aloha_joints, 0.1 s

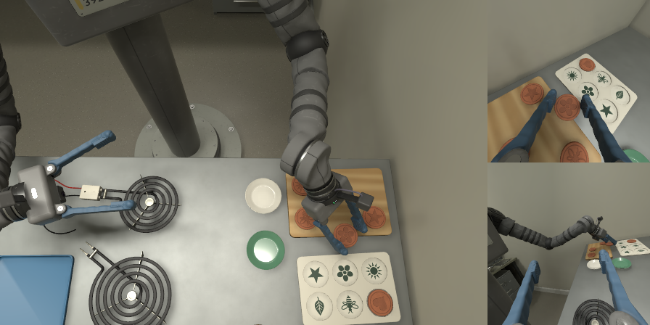R joints 4 24 8 118 -102 102 -80, 406 -135 228, 7 100 -7, 99 -8 -13, 124. L joints 36 22 -35 92 34 -100 -98, 699 248 59, 65 24 -72, 34 -94 -1, 52. Camera 683 -4 826, -30 14 -94, 43 90 0
[0.626, 0.375, -0.608, 1.610, 0.590, -1.745, -1.714, 0.42, 0.072, 0.424, 0.146, 2.065, -1.778, 1.773, -1.402, 1.00]

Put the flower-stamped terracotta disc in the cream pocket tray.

[0.775, 0.294, -0.678, 1.349, 0.559, -1.582, -1.807, 0.39, 0.072, 0.423, 0.146, 2.066, -1.778, 1.773, -1.402, 1.00]
